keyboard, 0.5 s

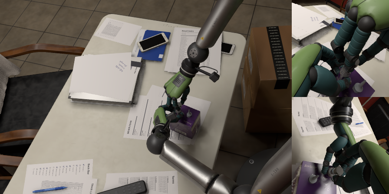R -22 1086 676, -3 100 -4, -79 -5 -61, 11, tips 14 33 124, 25 59 126, 6 60 126, -10 43 56, -22 42 51. L -32 1135 671, 63 62 46, 59 0 -81, 14, tips 20 -30 124, 24 -58 125, 6 -58 124, -10 -43 56, -22 -42 51. Camera 1998, -11 83 55, 99 14 0

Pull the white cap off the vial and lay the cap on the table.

R> d73 f4 w74 q1 x11 thumb 0 -2 1 index 0 1 1 L> f1 x14
